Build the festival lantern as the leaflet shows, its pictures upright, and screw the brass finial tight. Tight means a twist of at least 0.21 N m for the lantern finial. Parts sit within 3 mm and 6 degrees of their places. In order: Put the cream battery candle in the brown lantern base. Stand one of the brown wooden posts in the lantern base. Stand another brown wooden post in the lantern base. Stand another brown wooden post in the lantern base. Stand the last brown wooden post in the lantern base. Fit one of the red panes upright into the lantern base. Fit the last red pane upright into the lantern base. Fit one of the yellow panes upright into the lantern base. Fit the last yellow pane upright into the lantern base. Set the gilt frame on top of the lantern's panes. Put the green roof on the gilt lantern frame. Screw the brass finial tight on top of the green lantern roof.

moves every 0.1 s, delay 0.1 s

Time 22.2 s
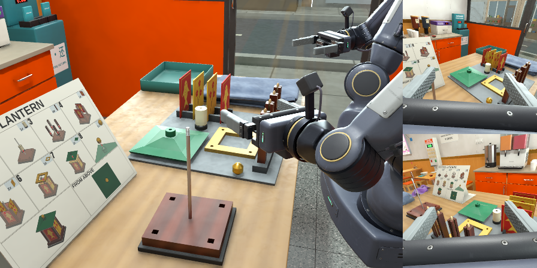C527 R579576543406507468468502595110e650514511 L526571412456507590590502544110e603511371

hold
R500498500 L500498500
R500492500e500492500 L500492500e500492500
R501484500e500483501 L500484500e499483500
R500478500e500478500 L500478500e500478500
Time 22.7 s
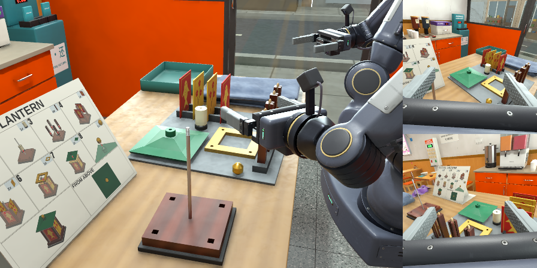C527 R579573543406507468468502595110e650513511 L526569412456507590590502544110e604509372

R500474500e501479495 L500474500e504479501
R500473500e502479494 L500473500e505479502
R501478500e501480499 L501479499e501480500
R500479500e500479500 L500479499e500479500
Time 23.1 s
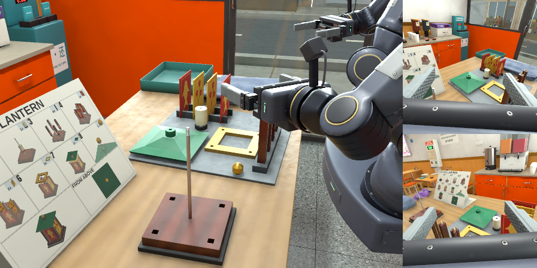C527 R579563543406507468468502595110e650504509 L526558412456507590590502544110e605500372

R500480500e499479501 L500480501e499479500
R500480500e500480501 L500480500e499480500
R500480500e500480501 L500480500e499480499
R500481500e500479501 L500480500e499480499
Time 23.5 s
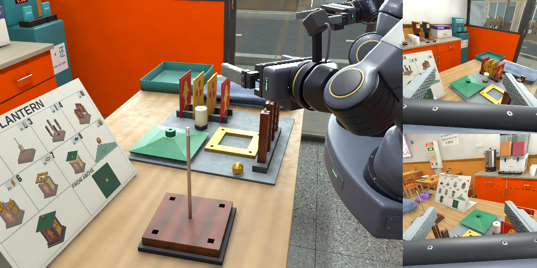C527 R579554543406507468468502595110e650495509 L525549412456507590590501544110e605491372

R500484500e498479505 L500484500e496480499
R500491499e498485506 L501491500e494485498
L500497500
hold
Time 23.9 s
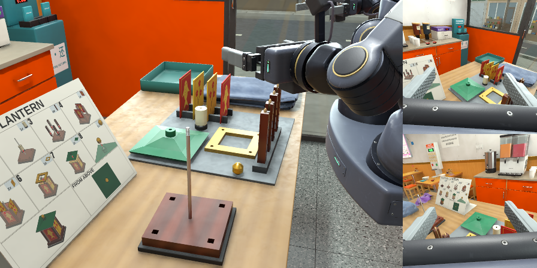C527 R579549543406507468468502595110e650487511 L526544412456507590590501544110e603483371

hold
hold
hold
hold
L497501501499500500500
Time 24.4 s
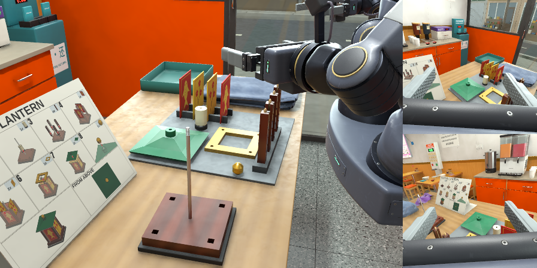C527 R579549543406507468468502595110e650487511 L525544412456507590590501544110e603483371

L491504504498500501500
L484507509496501501500
L478510513494501502500
L472511518493502503500
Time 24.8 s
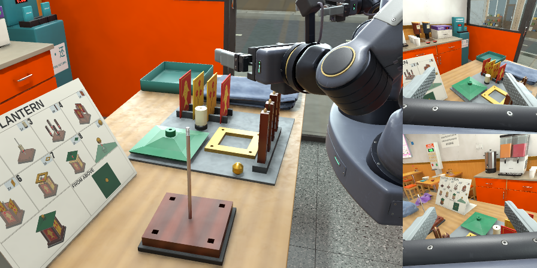C527 R580549543406507468468502595110e650487511 L522546414457509590590504543110e600484370

L467513523493502503500
L463514530492501504500e467509493
L460515538491501505500e463511494
L460514545492502506500e459514497
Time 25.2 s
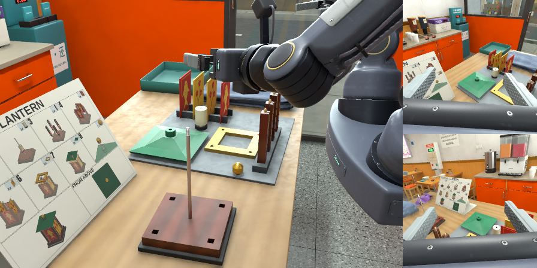C527 R579549543406507468468502595110e650487511 L508551424459517589591513539110e587486368

L461513554492502506500e455516502
L463512561493501505500e454518506
L467510568494500505500e452521510
L473509572495500504500e452525514
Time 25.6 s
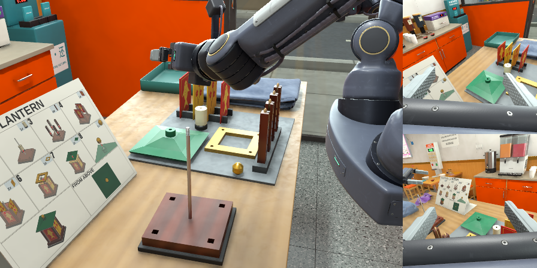C527 R579549543406507468468502595110e650487511 L490557447460524588591524534110e568493368

L480508575496500502500e453527519
L488507578496500500500e454530523
L496507576496500498500e458531527
L503508572497499496500e462533530
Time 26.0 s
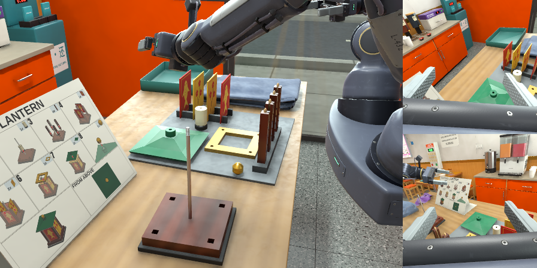C527 R579549543406507468468502595110e650487511 L481562479460529587590529532110e547505376

L509509566496500494500e468534531
L516511562495501492500e471534534
L519512554495501490500e477531534
L522512547495502490500e482529533
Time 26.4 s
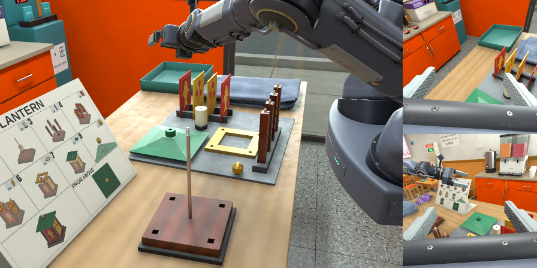C527 R579549543406507468468502595110e650487511 L484566509464538585593523529110e532520389

L525513540495503490500e486528531
L526514534495503490500e489527528
L525513526495503490500e492523524
L522511520496503491500e495519520
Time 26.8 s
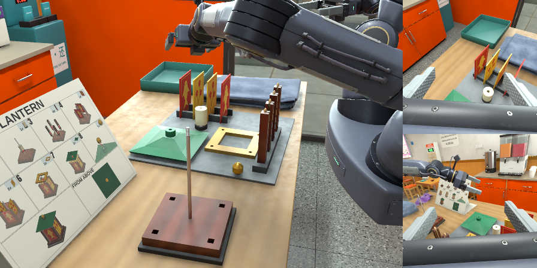C527 R579549543406507468468503595110e650487511 L494573528474550583596511524110e525532403

L520509516496503493500e497516517
L515507510497502495500e498512512
L510504505
L504501501500501499500
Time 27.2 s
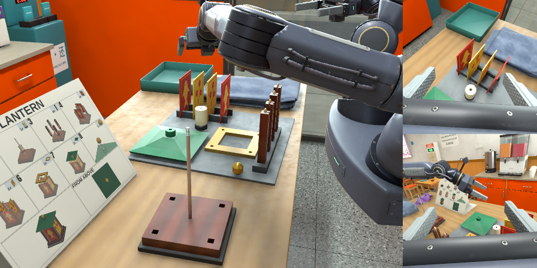C527 R579549543406507468468503595110e650487511 L502577535483557580598501520110e524539410

L502499499
R501499499
hold
hold
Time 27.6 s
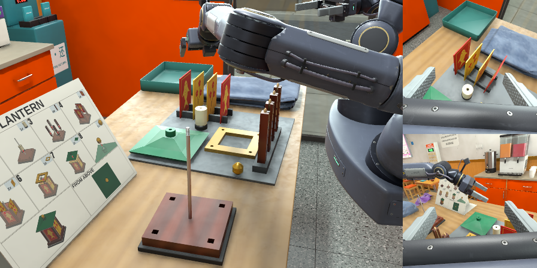C527 R579549543406507468468502595110e650487511 L503578536484557580598500519110e523540411

hold
hold
L502498498
hold
L501498498
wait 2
L501505498500500500460
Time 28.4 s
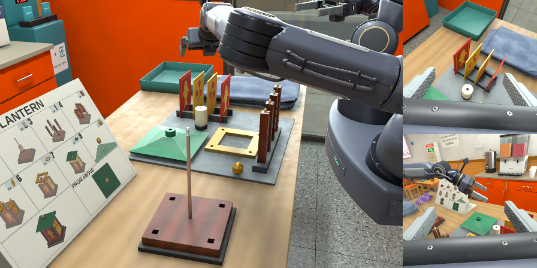C527 R579549543406507468468503595110e650487511 L503578536484557580598500519110e524540411

L501514499500500500460
L501528499500500500460
L501539499500500500460
L501547499500500500471
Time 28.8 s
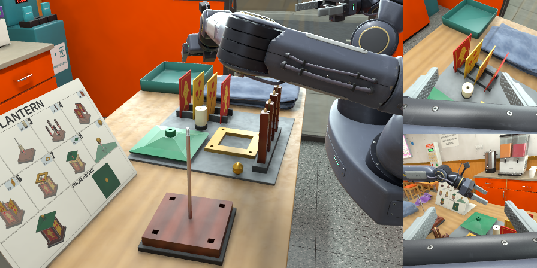C527 R579549543406507468468503595110e650487511 L503584536484557580598500519093e523542411

L502549499
L502551498
L501549498
L500547499
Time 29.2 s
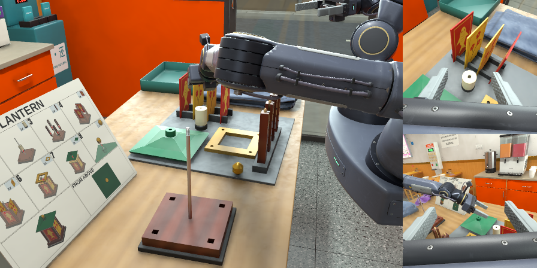C527 R579549543406507468468503595110e650487511 L503606536484557580598500519070e521551413

L500542499500500500504
L500531499
L501519498
L501509498
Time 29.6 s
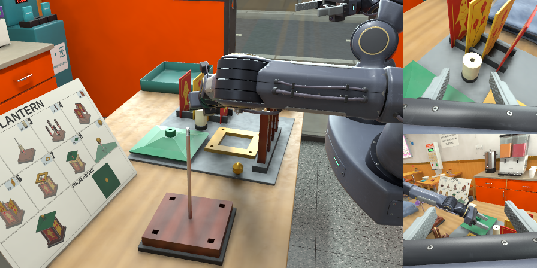C527 R579549543406507468468503595110e650487511 L503624536485557580598500519064e521560416

hold
hold
hold
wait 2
L501501503
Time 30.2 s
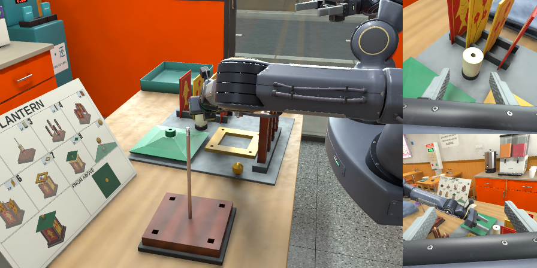C527 R579549543406507468468503595110e650487511 L503626535484558580598500519064e521562417

L500505507
L499510514500499500500
L498513520
L498514523
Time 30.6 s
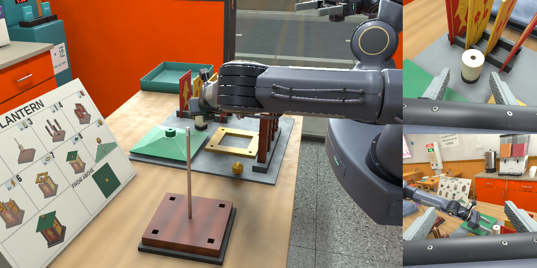C527 R579549543406507468468503595110e650487511 L502630540484558580598500520064e522564420

L497514520
L497513517
L498510515
L498507510
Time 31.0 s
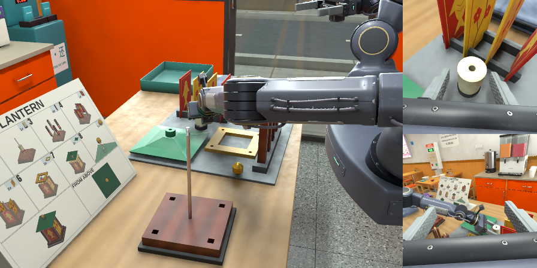C527 R579549543406507468468502595110e650487511 L501636549484558580598500520064e526574429

L499505506
hold
hold
hold
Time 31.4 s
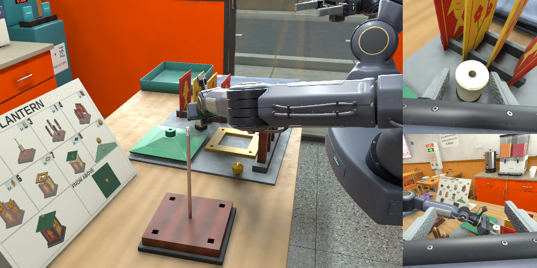C527 R579549543406507468468503595110e650487511 L500638552484558580598500520064e528579432

L501499499500500500464
hold
hold
L500499500
hold
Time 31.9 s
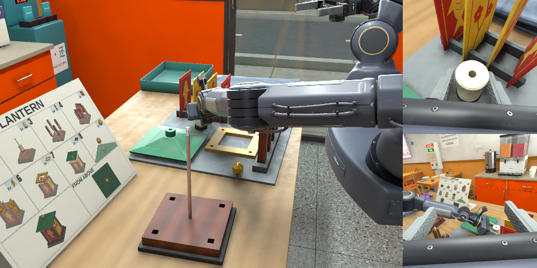C527 R579549543406507468468503595110e650487511 L500638552484558580598500520043e528579433

L501499499
hold
hold
L501490499
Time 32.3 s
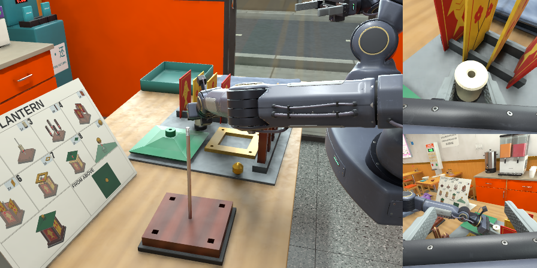C527 R579549543406507468468503595110e650487511 L500638552484558580598500520040e528579433

L501480497
L502470489500499501500
L503466478500497500500e489454480
L504470466500495500500e488460470
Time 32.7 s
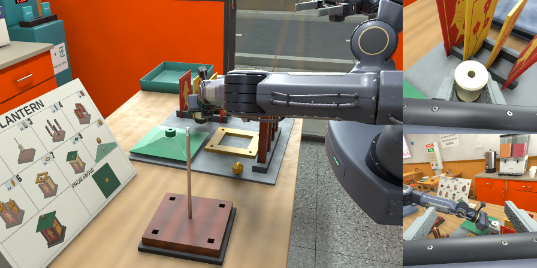C527 R579549543406507468468503595110e650487511 L501629549482557580598501521040e526571431

L506478458500494500500
L507480453500494500500
L506477450501494500500
L506477449501493500500
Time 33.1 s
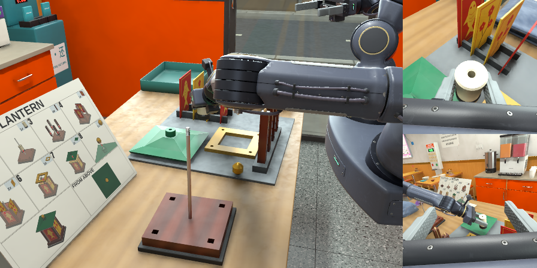C527 R579549543406507468468502595110e650487511 L503619531475558578595501530040e521559414

L506477449500493500500
L506476448500493500500e502494449
L506477449500493500500
L506477448500493500500
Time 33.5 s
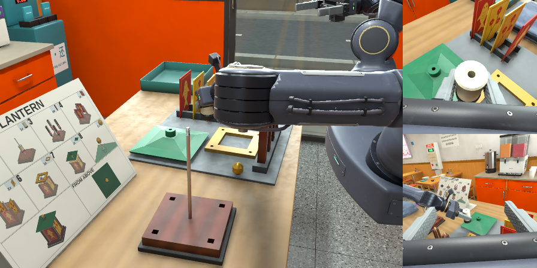C527 R579549543406507468468503595110e650487511 L505609509467557575592500540040e520557391

L506478449500493500500
L506477449500493500500
L507477448500493500500e520482454
L506477449500493500500e524481455
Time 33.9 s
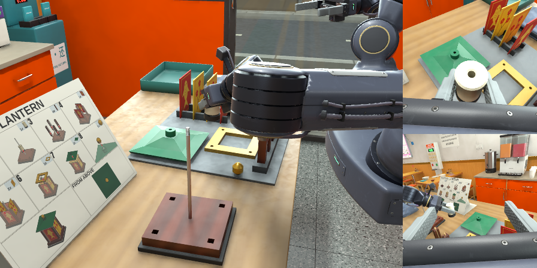C527 R579549543406507468468502595110e650486512 L508600487460557571587500549040e525551371

L506477448500493500500
L506478449500493500500
L506477448500493500500
L506476448500493500500e550466460
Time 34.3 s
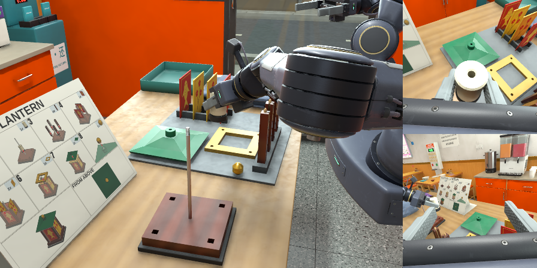C527 R579549543406507468468502595110e650487511 L510591465452557567581500558040e538541352

L506477449500493500500e556466465
L506477448500493500500e565463470
L506477449500493500500
L506478450500493500500e576458490
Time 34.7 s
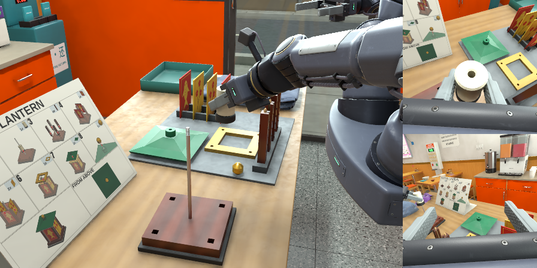C527 R579549543406507468468502595110e650487511 L513581442446558561575500566040e562525336

L506478452500493500500e573472492
L505478452500493500500e565500483
L504477449500493501500e558530472
L505477448500493501500
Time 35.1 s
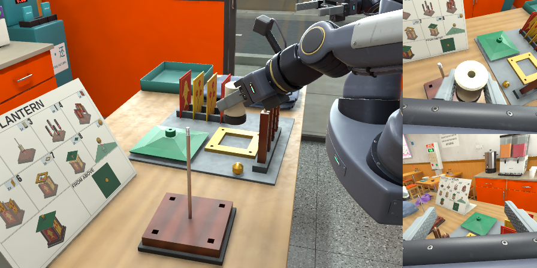C527 R579549543406507468468502595110e650487511 L515572421440558555567500574040e593514331

L506478450500494500500
L504489462500495500500
L502504479
L500509493
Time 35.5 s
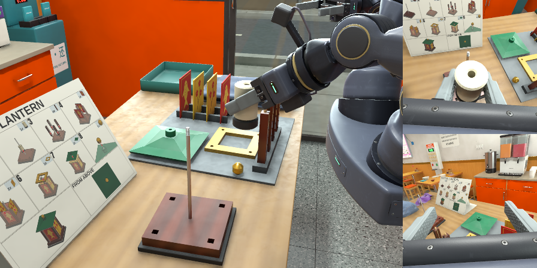C527 R580548542406507468468502595110e650487511 L518567403435558550561500579040e612532321

L499504498
hold
L500499500
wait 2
L500500501
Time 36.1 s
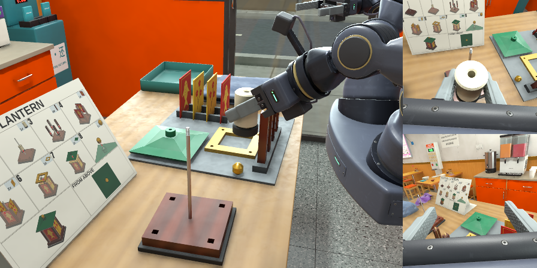C527 R579548543406507468468502595110e650487511 L518569402435558550561500579040e613534320

L499501502
hold
hold
hold
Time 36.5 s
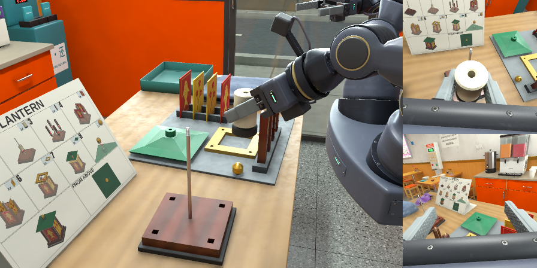C527 R579548543406507468468502595110e650487511 L517569402435558550561500579040e613534320

L496499503
L490500508
L481500515
L474500520
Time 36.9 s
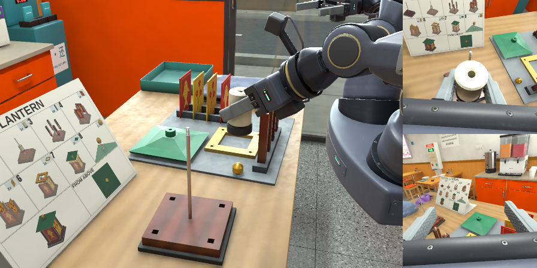C527 R579548543406507468468502595110e650487511 L514569405435558550561500579040e610531321

L468500525500499501500
L465501527
L465501528
L466501527
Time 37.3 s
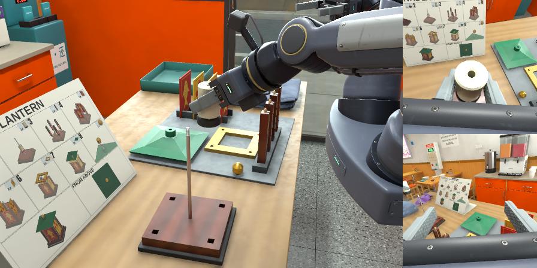C527 R579549543406507468468502595110e650487511 L500570415435557549560500580040e592517329

L478506518
L489512508
L497509502
hold
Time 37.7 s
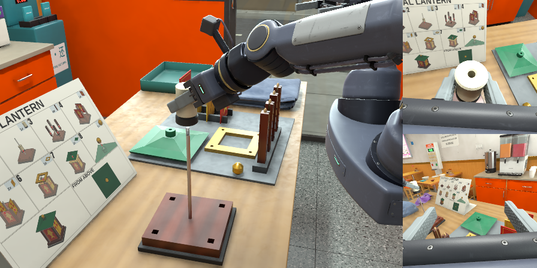C527 R579549543406507468468502595110e650487511 L492574422434557549560500580040e577514335

hold
hold
L501502500
L501505499
L501506499
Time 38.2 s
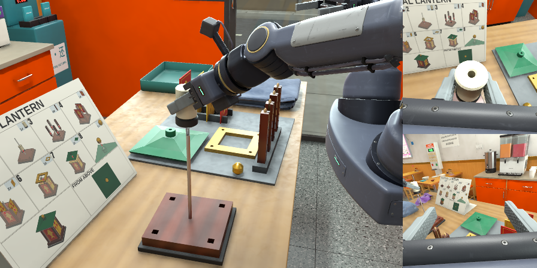C527 R579549543406507468468502595110e650487511 L492574422434557549560500580040e576515335

L501506500
L501505500
L501504500
hold
